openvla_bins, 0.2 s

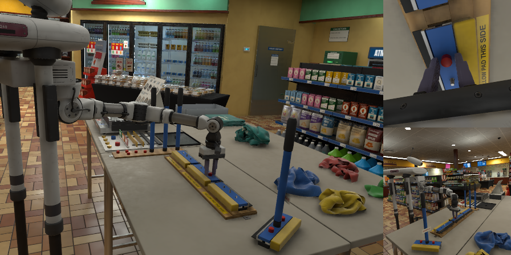R 85 204 1393, -7 97 24, -91 3 -41, 27. Base. Camera 583, 6 -97 -24

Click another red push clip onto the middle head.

128 121 127 128 128 128 62 128 128 128
